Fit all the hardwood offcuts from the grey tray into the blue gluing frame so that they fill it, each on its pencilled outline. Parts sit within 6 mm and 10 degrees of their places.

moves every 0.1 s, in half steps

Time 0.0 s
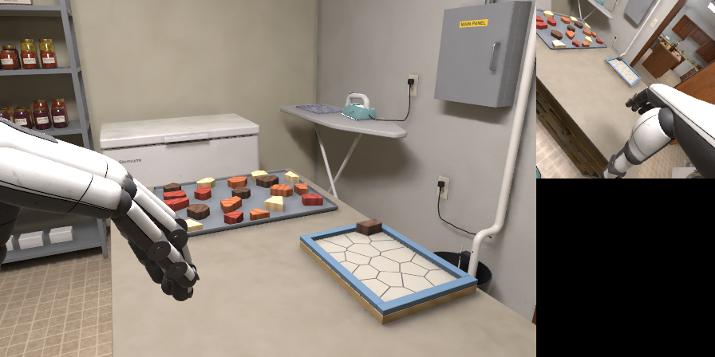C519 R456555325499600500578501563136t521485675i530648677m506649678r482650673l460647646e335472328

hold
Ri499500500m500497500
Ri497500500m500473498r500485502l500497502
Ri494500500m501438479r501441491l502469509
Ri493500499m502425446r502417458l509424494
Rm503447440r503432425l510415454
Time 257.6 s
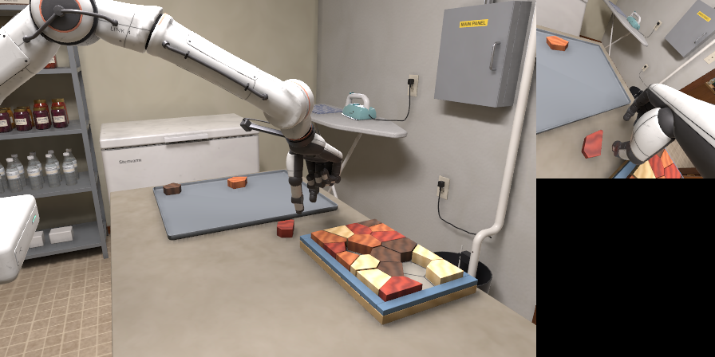C519 R521591476500600500554500584034t521528677i521605679m509562605r486557594l470555584e415484428

R514498504498538496500
R511498503498538496500
R509496504499538498500
R506498503499536498500
R505500502499538498500
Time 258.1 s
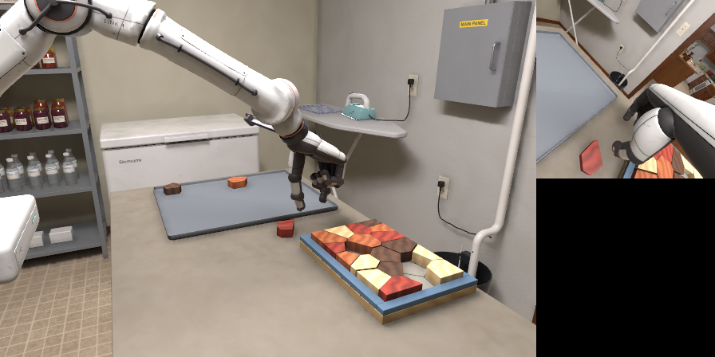C519 R525591477499600500578501562034t521528677i521605679m509562605r486557594l470555584e411480431

R505498502499536498500
R504498503499534498500
R503498501499534498500
R501498502497534499500
R500498500497532499500
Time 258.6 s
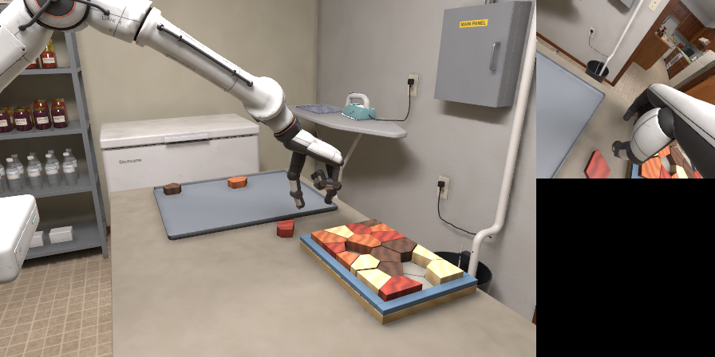C519 R526591477499600500595500530034t521528677i521605679m509562605r486557594l470555584e409478435

R498498501497532499500
R497498499497536499500
R497498499497538499500
R496498497497538499500
R494498497497538499500
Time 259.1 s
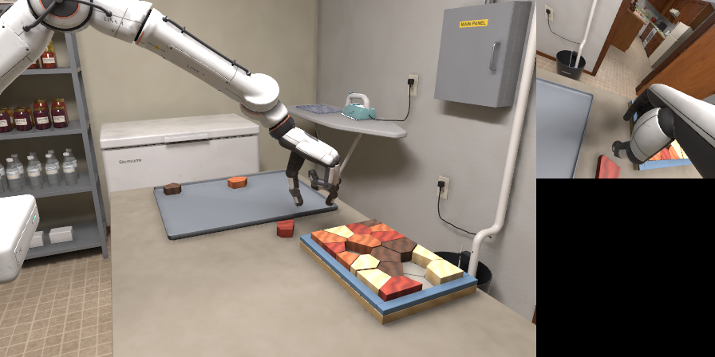C519 R526591478499600500600501497034t521528677i521605679m509562605r486557594l470555584e407478440

R491498496497538499500
R491498496497536499500
R491498496497536499500
R488500495498538501500
R485502494498538501500
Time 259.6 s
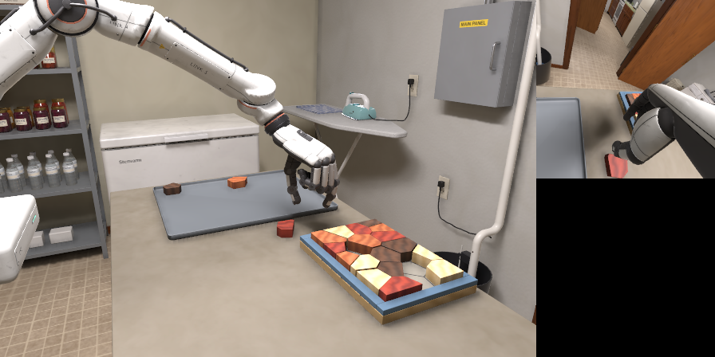C519 R524591477500600500593500462034t521528677i521605679m509562605r486557594l470555584e407480445

R485500494498538501500
R483500494498538501500
R483500494498536501500
R482500492498536501500
R479500491498538501500
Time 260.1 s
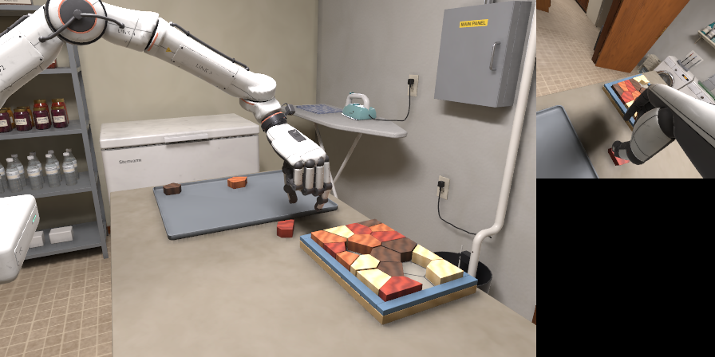C519 R521591476500600500576500435034t521528677i521605679m509562605r486557594l470555584e408484449

R477500492498538501500
R475500491498538501500
R474506489499536503500
R474510489499538503500
R474516489499538503500
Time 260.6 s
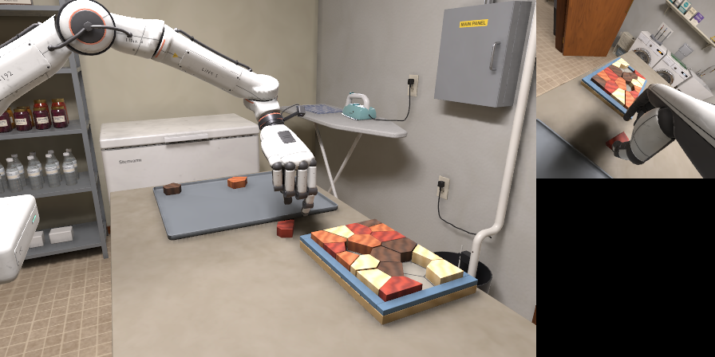C519 R514592473500600500545500411034t521528677i521605679m509562605r486557594l470555584e410490453

R472520490499536503500
R474522489499530503500
R479518491498522501500
R484516493498516501500
R491510496501510502500
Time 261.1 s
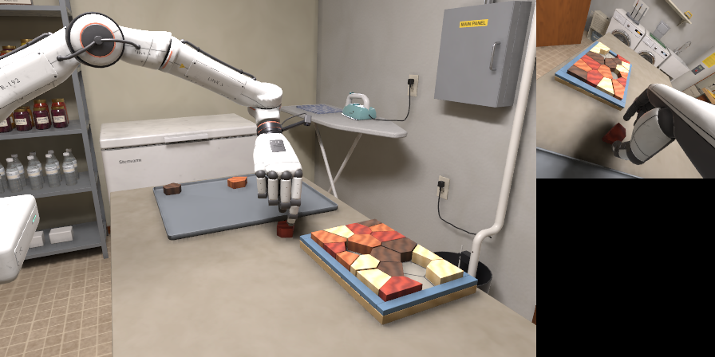C519 R508597471500600499523499403034t521528677i521605679m509562605r486557594l470555584e412495455

hold
hold
hold
R496502500500502500500
R495508503500504500500
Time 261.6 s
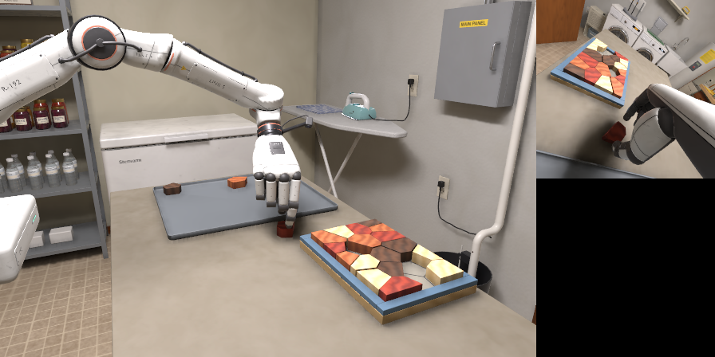C519 R507599471499600500519500402034t521528677i521605679m509562605r486557594l470555584e413496455

R496516502500504500500
R499520498
R499520498
R499518498t500503500i500495499
R499510498t500506500i500493499
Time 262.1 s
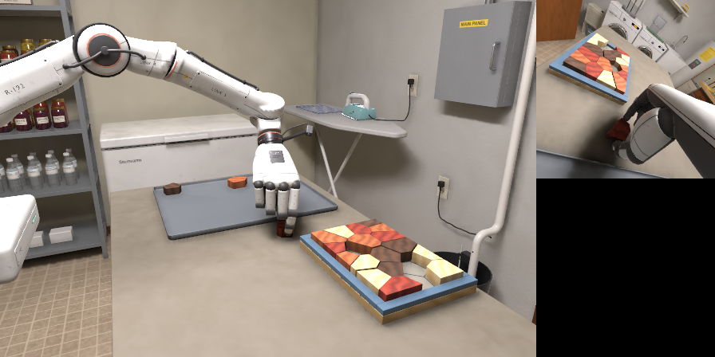C519 R507604472499600500517500402031t521530677i521602678m509562605r486557594l470555584e414499456

R499502498
Rt500505500i500495500
Rt500503499i500497499m500500499r500500499
Rt501505499i501495499m500500496r500500496l501501497
Rm500500495l501501496
Rt500506499i500494499m500500495r500500496
Rt500506499m500500495r500500496l501501496
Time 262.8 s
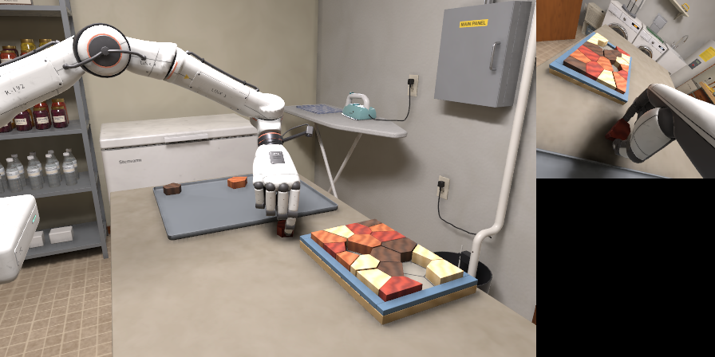C519 R507604472499600500517500402027t521532677i522600678m509562600r486557590l470556581e414499456

Rm500500496r500500496
R499490498m500500496r500501496l500501497
R499480498m500500496r500501496l500501497
R499468498
R496462497m500501498r499502498l500501498
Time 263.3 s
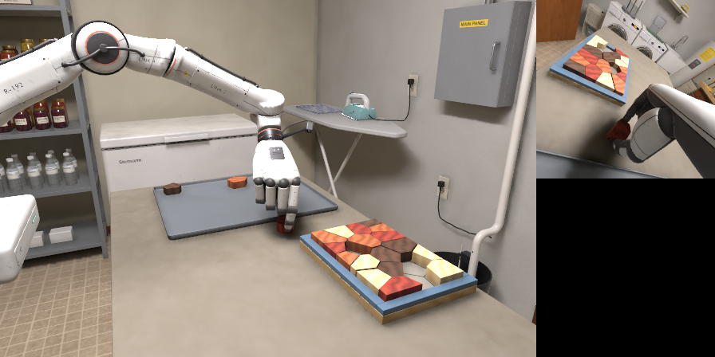C519 R508601472499600500517500402027t521533677i521600678m509562593r486558584l470558575e414498455

R496456497
R501454497
R507462492498494501500
R513474482498488501500
R521482472500480500500
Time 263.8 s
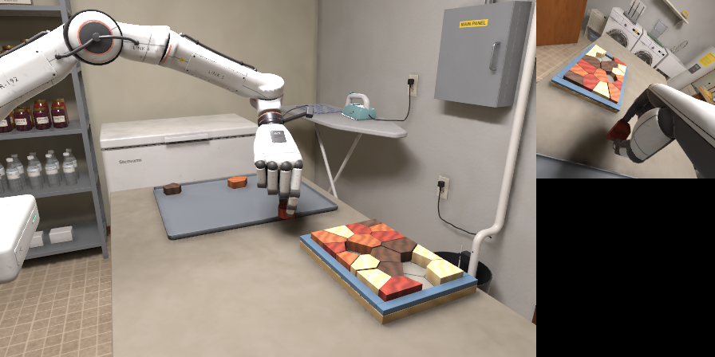C519 R509591470499600499522499402027t521533677i521600678m509563592r485559583l469558575e412493454

R528486464502474499500
R534490458502470499500
R538494454500468500500
R540496453499466498500
R539496451501464497500
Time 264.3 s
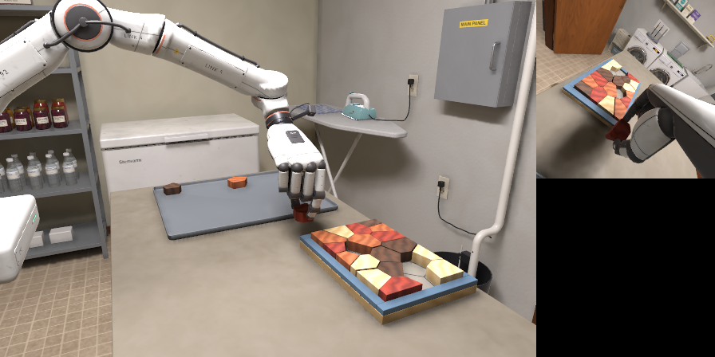C519 R518589460498600499546500411027t521533677i521600678m509563592r485559583l469558575e411487446

R539496451501466497500
R540496453501466497500
R540498453501466497500
R540496453501464497500
R540500453502464499500
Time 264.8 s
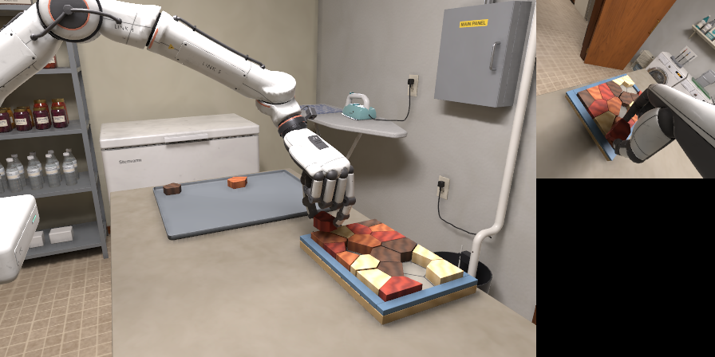C519 R530589447498600499575501434027t521533677i521600678m509563592r485559583l469558575e412483437

R540500453504466498500
R541502450503466496500
R538504454501466497500
R534506458501470497500
R529506466501476497500
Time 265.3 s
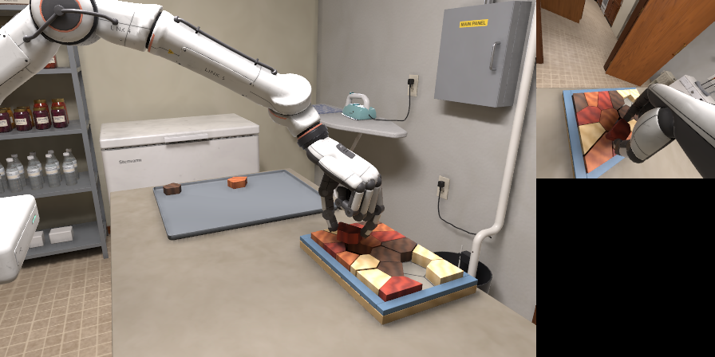C519 R541591434498600499592502460027t521533677i521600678m509563592r485559583l469558575e416485427

R520504475503482496500
R512502484503488496500
R504502491
hold
hold
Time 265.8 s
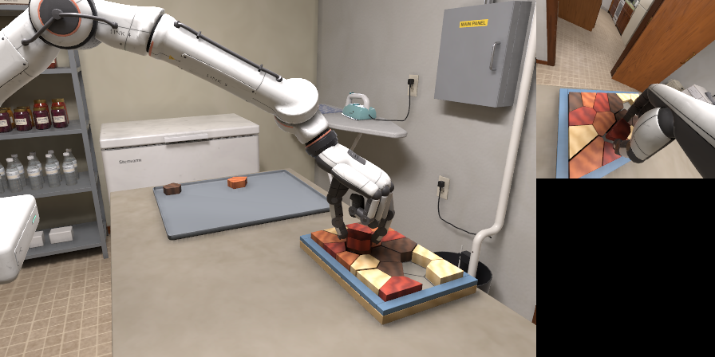C519 R544592431499600500595501470027t521533677i521600678m509563592r485559583l469558575e417486424

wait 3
R498498501
R496500502
hold
R498498501
hold
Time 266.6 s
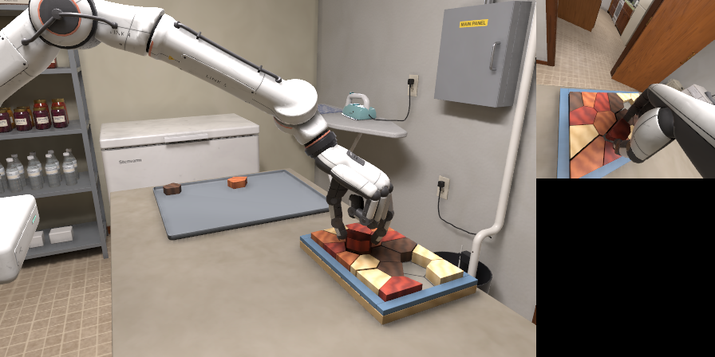C519 R544592431499600500595501469027t521533677i521600678m509563592r485559583l469558575e417486424

hold
Rt499506499i501494499r500501499
hold
hold
R497502499498498501500
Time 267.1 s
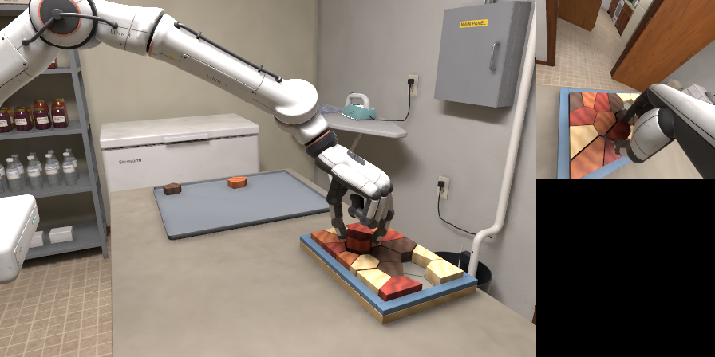C519 R544592431499600500595501469027t520533676i521600678m509563592r486560582l469558574e417486424

R497506499
R497508499
R498506501
R500504500
R499504498
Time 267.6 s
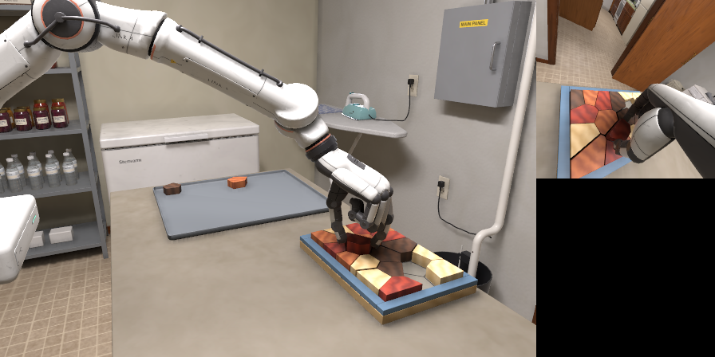C519 R544594431499600499595501470027t520533676i521600678m509563592r486560582l469558574e418487425

R496504497
R496504497
R497500499499498498500
hold
R498496501500500500500
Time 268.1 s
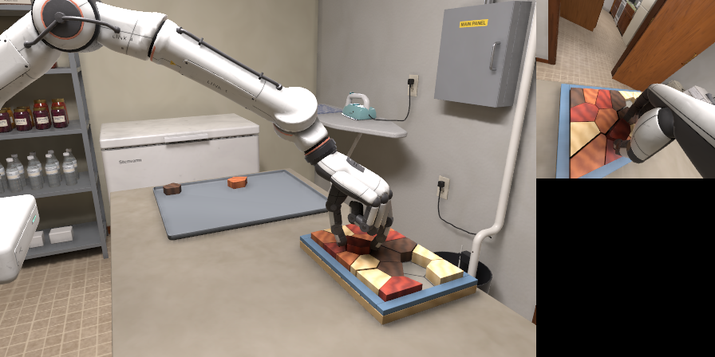C519 R544595431499600499596500471027t520533676i521600678m509563592r486560582l469558574e418487424

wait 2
Rt501504499i501496499
Rt500501500i500499500
Rt500499500i500501500
Rt500499500i500501500
Rt500498500i500502500
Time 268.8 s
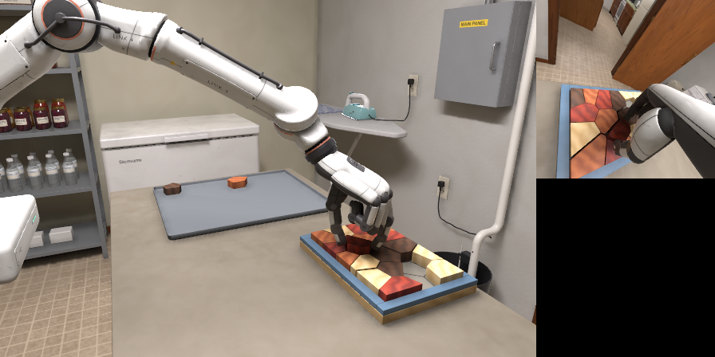C519 R544595431499600499596501471030t520531677i521601678m509563592r486560582l469558574e418487425

Rt500498500i500502500
Rm500499504r500499503l500499502
Rt501499500m500499508r500498506l501497504
Ri500501500m500500509r500499505l501497505
Rm500500507r500500505l501498504
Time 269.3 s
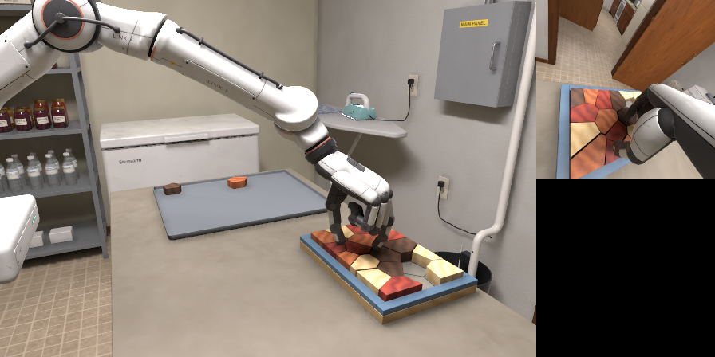C519 R544595431499600499596501471032t521529677i521603678m509562600r486558587l470556578e418487424

Rm500500503r500500503
Rm500500503r500500503l501500503
Rr500500503
Rl500500502
R497494499r500499502l500500502
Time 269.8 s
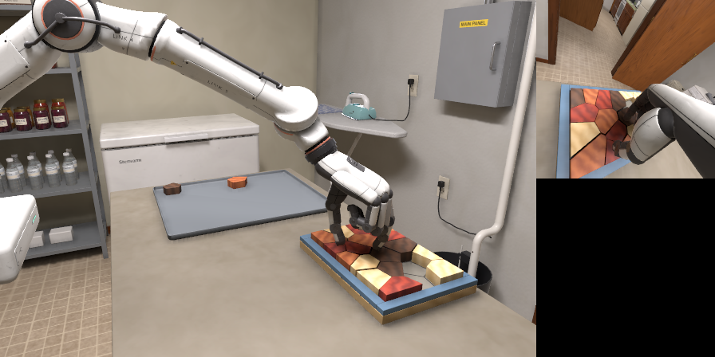C519 R544595431499600499596501471032t521529676i521604678m509562605r486558592l470555583e418487424

R496490500m500500501
R483486511500506500500r500499501
R469484526502514499500t501499500i500501500
R452484542502522499500
R439488554502528499500t500499500
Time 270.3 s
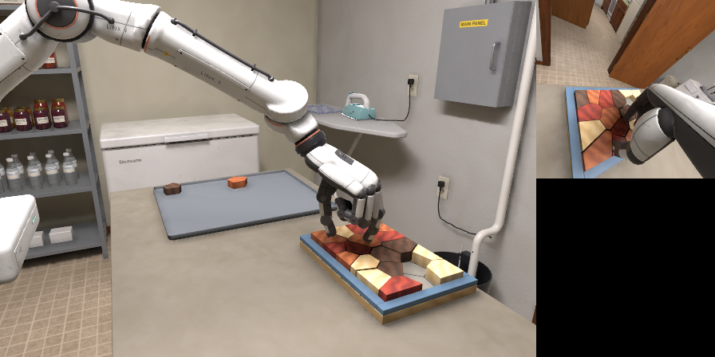C519 R538592436500600500592501461033t521529677i521605678m509561605r486557593l470555584e414482428

R427494566502532499500
R417496573503536501500
R415498574503538501500
R415500574500538500500
R415502574501538502500
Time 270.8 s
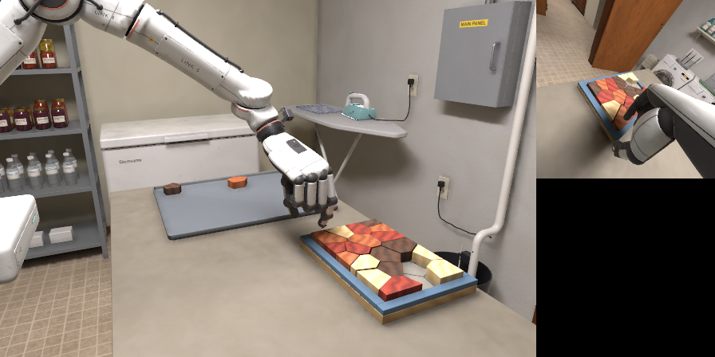C519 R518591455503600503574499433034t521528676i522605678m509562605r486557593l470555584e404475439

R413502578503538501500
R414500575503538501500
R415500574501538502500
R414500575501540502500
R414500575501538502500
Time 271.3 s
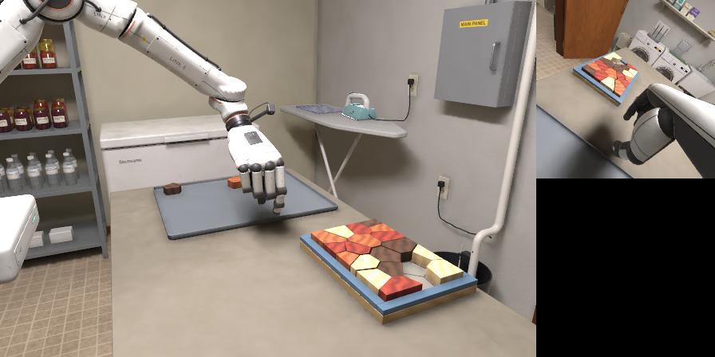C519 R497591473506600503549500413034t521528676i522605678m509562605r486557593l470555584e397474451

R415500574503538501500
R415502577502538499500
R414502575500538500500
R415500574501538502500
R414500575503538501500
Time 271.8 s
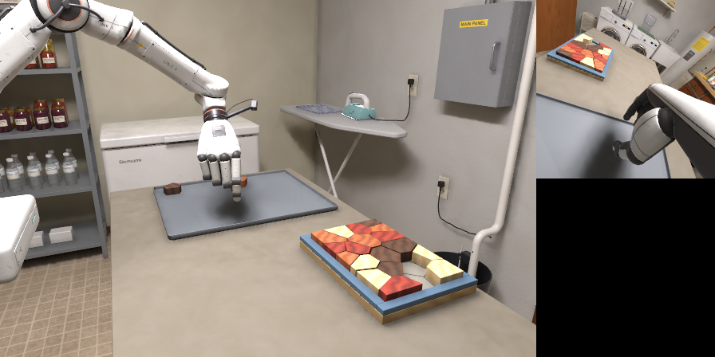C519 R473591495510599500511499401034t521528676i522605678m509562606r486557594l470555584e392479463

R413502578502538499500
R415502574500538500500
R415500574500540500500
R417500573502538499500
R415502577502538499500
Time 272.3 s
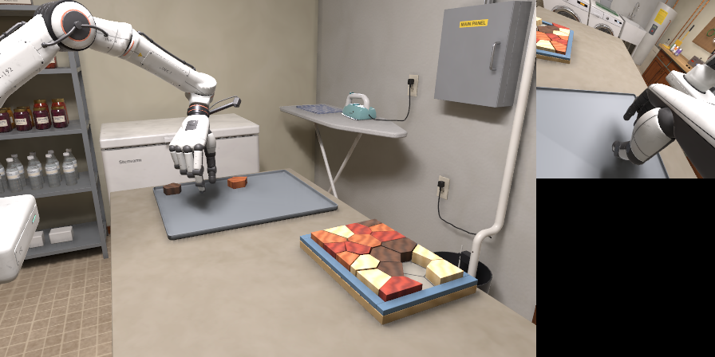C519 R451591516513599496475499403034t521528676i522605678m509562606r486557594l470555584e388487475

R414504575502538499500
R415508574501538502500
R415510574500538500500
R419514572500538500500
R427516566502532499500
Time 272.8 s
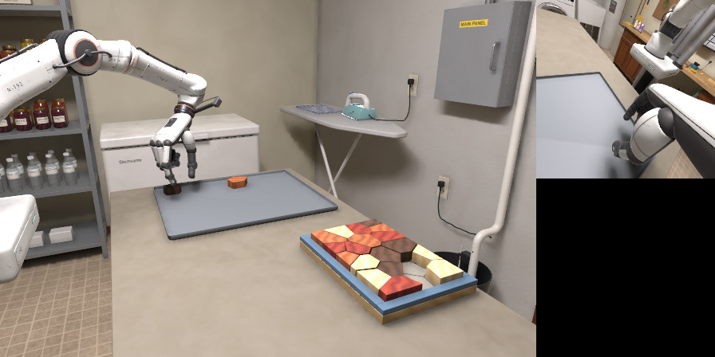C519 R428593536513598489442499419034t521528676i522605678m509562606r486557594l470555584e385502487

R442516552503526501500
R459512537503520501500
R471510523503512501500
R483506511503506501500
R495500503
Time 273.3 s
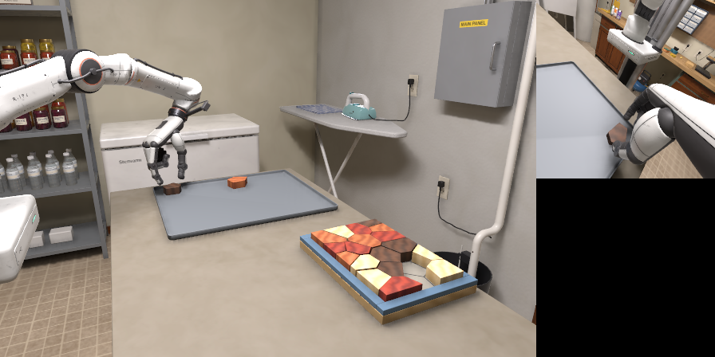C519 R418597545512598486429499429034t521528676i522605678m509562606r486557594l470555584e383511491

hold
hold
hold
hold
R500498496
hold
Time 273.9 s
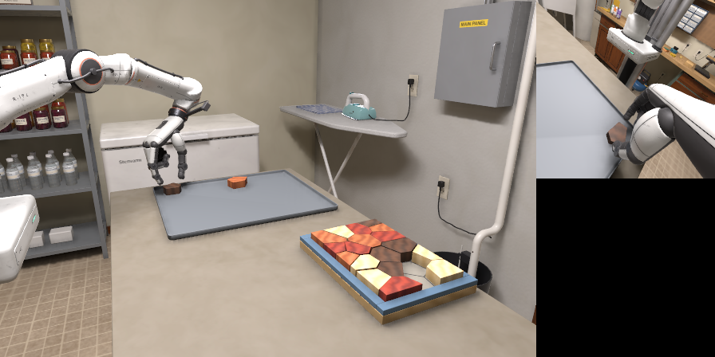C519 R418597545512598487429499429034t521528676i522605678m509562606r486557594l470555584e383511491

hold
hold
R498502496
R498508496
R498516496
R500520496
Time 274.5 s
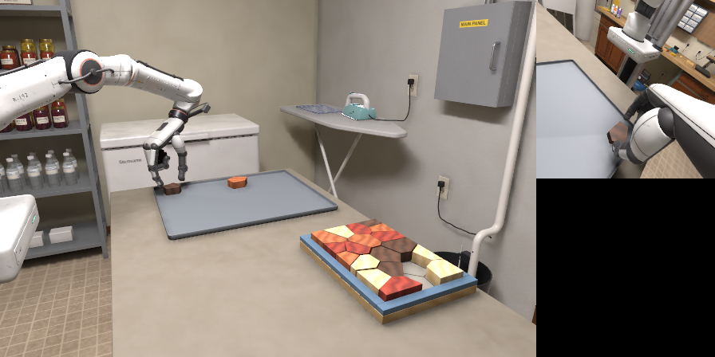C519 R418599545512598487429499429034t521528676i522605678m509562606r486557594l470555584e384511491

R498520496
R499516498t500503500i500498500
R499508498t500505500i500496500
R499502498t500505500i500496500
Rt500504500i500496500
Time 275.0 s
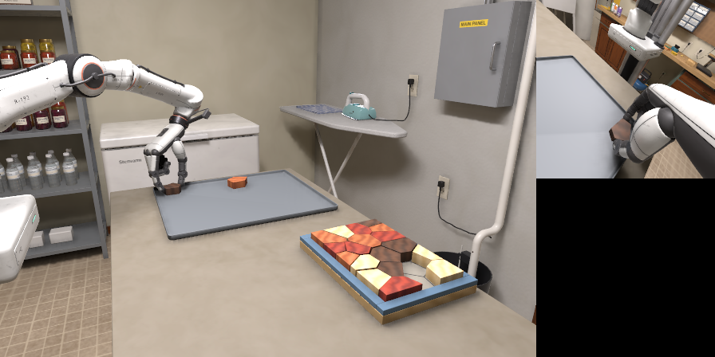C519 R418603545512598487429499429029t521532677i522603678m509562605r486557594l470555584e384513492

Rt500501500i500498500
Rt500504499i500495499m500500497r500500497l501501498
Rt500505499m500499495r500500496l501501496
Rt500506499i500494499r500500496
R500498496m500500495r500500496l501501496
Rm500500495r500500496l501501497
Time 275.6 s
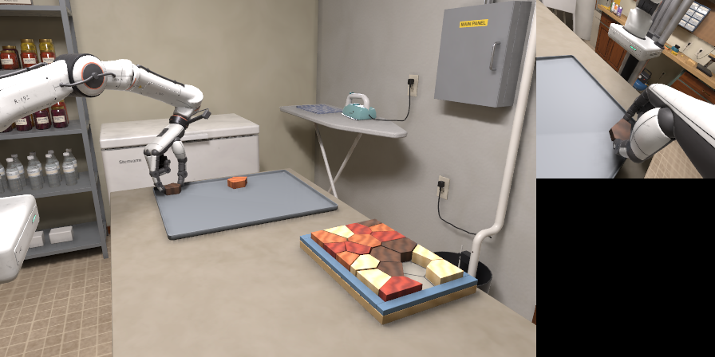C519 R418603545512598487429499429027t521533676i521602678m509561599r486557588l470556579e384513492

Rm500500496r500501496l500501497
R498492496m500500496r500501496l500501497
R498484496
R499478498m500501497r499501497l500501498
R500472496
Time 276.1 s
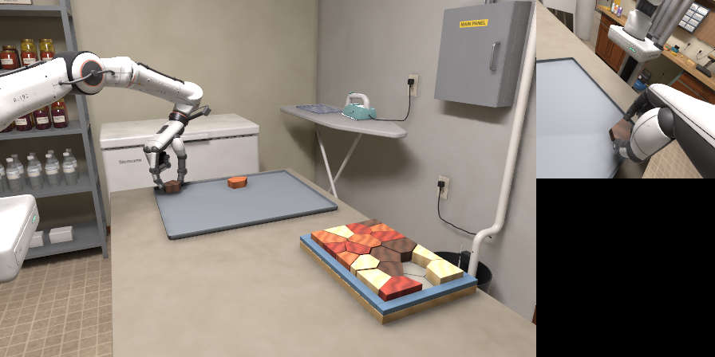C519 R418600545512598487429500429028t521533676i521602678m509562593r486558583l469558575e384512491

R511460483500494500500m500502498r499502498
R526450468500488500500
R541454450500482500500
R552466437498478501500
R565478423498474501500
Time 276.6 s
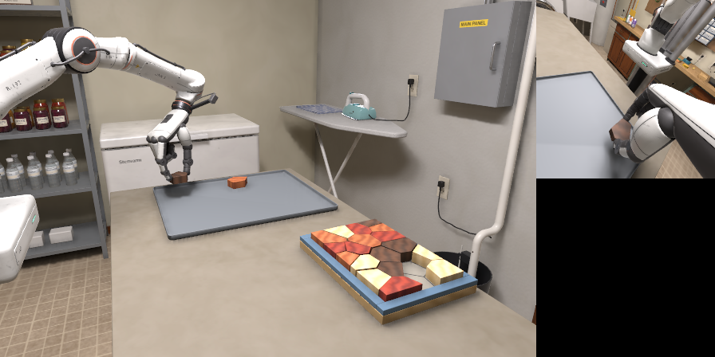C519 R428590534513599490441500419028t521533676i521602678m509563592r485560582l469558575e385499486

R574486415497470499500
R578492414497468499500
R576496419497468499500
R580498417499468498500
R580498417499468498500
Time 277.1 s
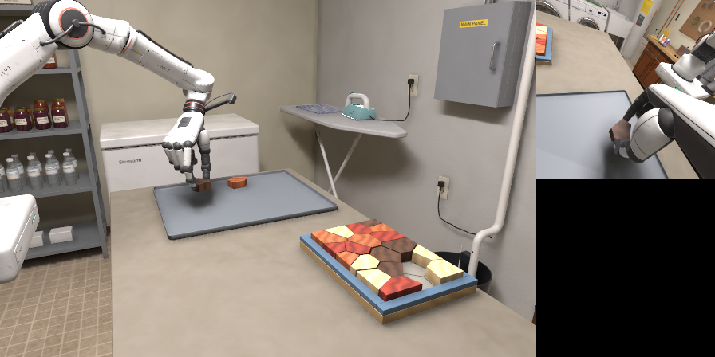C519 R450589512515599495468500405028t521533676i521602678m509563592r485560582l469558575e388486474

R582496416498468496500
R581496419496470497500
R582496421497470499500
R583498422499470498500
R585498421499468498500
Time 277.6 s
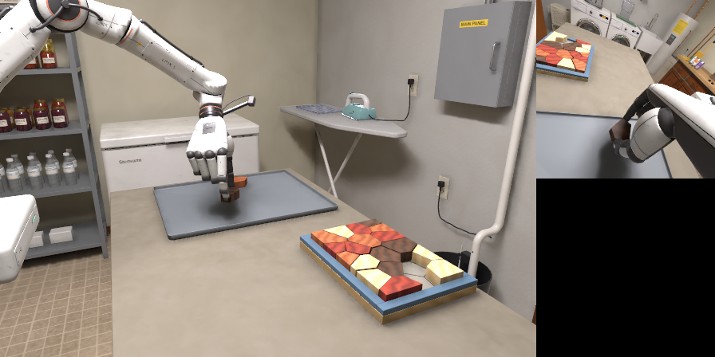C519 R470589494516599499493500400028t521533676i521602678m509563592r485560582l469558575e392478463

R584496424498468496500
R584496424498470496500
R586496425498470496500
R586498425499470498500
R588498424501470497500
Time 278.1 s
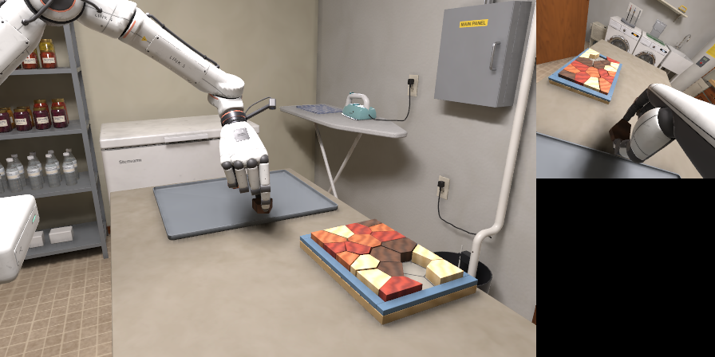C519 R496589472515599504526500403028t521533676i521602678m509563592r485560582l469558575e397474452

R589496426500470496500
R587496427500470496500
R588496428500470496500
R588496428499472498500
R591496429499472498500
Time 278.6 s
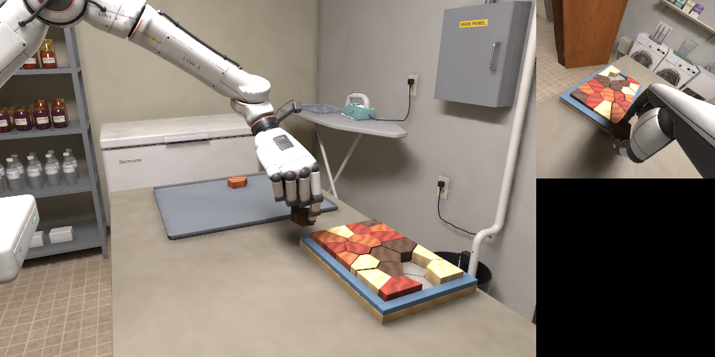C519 R520589453512599508551500414028t521533676i521602678m509563592r485560582l469558575e404476441

R594498430500470496500
R592498431500470496500
R592496431500470496500
R593498433502472495500
R595500432502472495500
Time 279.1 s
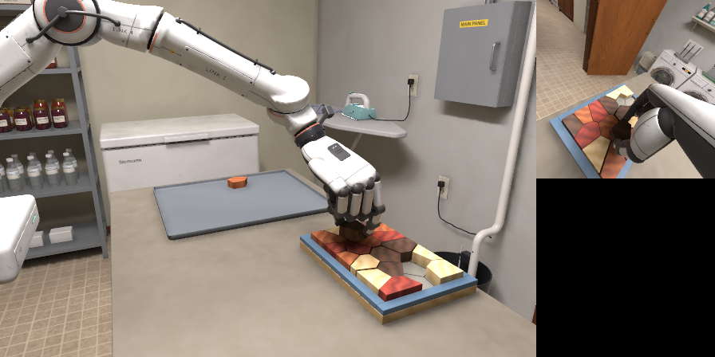C519 R545589435510599512573501432028t521533676i521602678m509563592r485560582l469558575e415485430

R594502434500472496500
R593504437500472496500
R584506442500476496500
R570508452502480495500
R549506468502486495500
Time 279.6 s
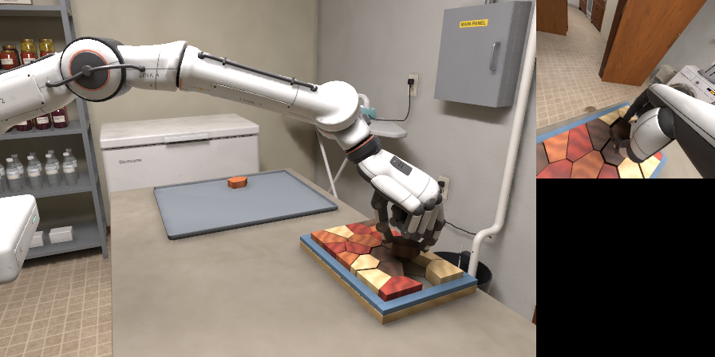C519 R566591421507599514587501450028t521533676i521602678m509563592r485560582l469558574e428507420

R531504478500492496500
R515500490500496496500
R504498498
hold
hold
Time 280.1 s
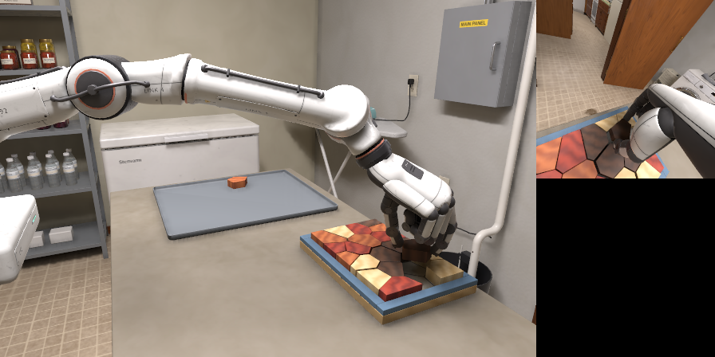C519 R569592419508599514588500452028t521533676i521602678m509563592r485560582l469558574e430514418

hold
hold
R498498501
hold
hold
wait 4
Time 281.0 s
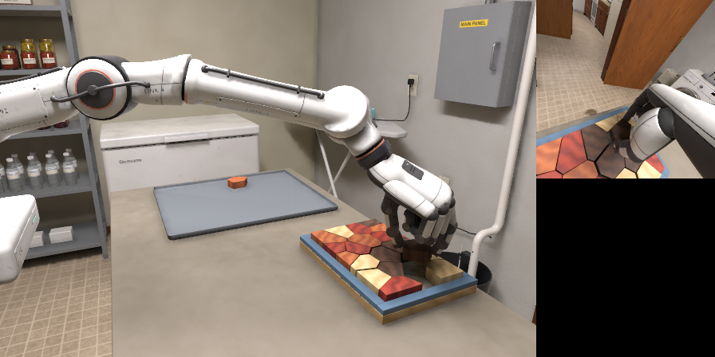C519 R570592419508599514588499452028t521533676i521602678m509563592r485560582l469558574e430514418

R498502501501500502500
R497506504502500504500
R496506502
R497502499
R497504499
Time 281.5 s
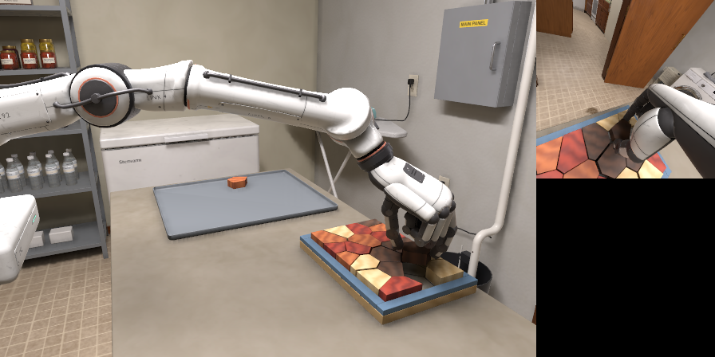C519 R570593420507599515588501452028t521533676i521602678m509563592r485560582l469558574e431517418

R498508501t499506499i501494499
R498506501
hold
R496498500
hold
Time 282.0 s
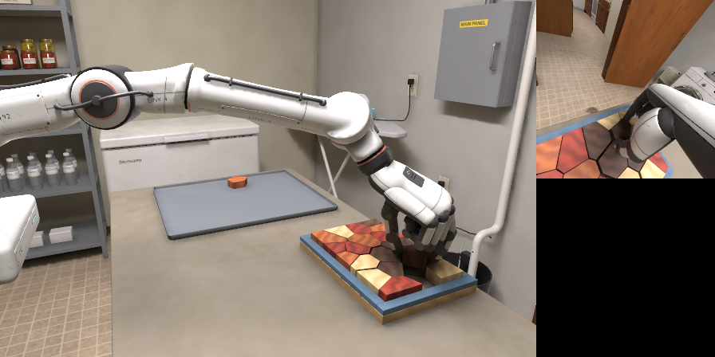C519 R570595420506599515588501452028t520533676i521602678m509563592r485560582l469558574e431518418

hold
hold
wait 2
R495496498
hold
hold
